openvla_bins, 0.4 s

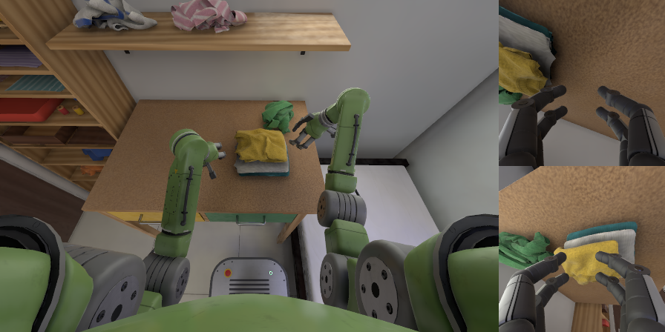R 195 -118 739, -40 25 88, -32 86 -39, 43, tips 18 -30 147, 18 28 146, -18 29 146, -18 -29 146. L -151 -36 708, 1 4 100, -91 41 -1, 46, tips 19 31 147, 18 -31 147, -18 -31 147, -18 31 147. Base. Head 0 57. Camera 1500, 0 -54 -84

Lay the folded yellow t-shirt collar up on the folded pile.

119 141 126 143 123 117 87 128 128 128 128 129 128 128 130 128 128 127 128 152 125 130 126 125 78 90 128 128 128 128 129 128 128 129 128 128 127 128 128 128 128 128 128
